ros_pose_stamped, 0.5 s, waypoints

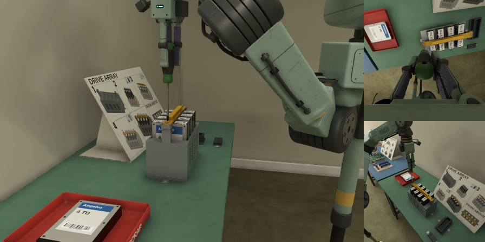R 591 -60 336, 1 -3 -100, -21 -98 2, 31. Base. Camera 406 682 385, 19 -95 -27, -98 -20 1
pose: {position: {x: 0.5914, y: -0.0603, z: 0.3362}, orientation: {x: 0.994, y: -0.104, z: 0.007, w: 0.012}}
gripper: {position: 0.0306}
base: {forward: 0.0000, left: 0.0000, turn_left: 0.000}

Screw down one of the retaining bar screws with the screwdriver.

pose: {position: {x: 0.5917, y: -0.0620, z: 0.3371}, orientation: {x: 0.873, y: 0.487, z: -0.002, w: 0.016}}
gripper: {position: 0.0010}
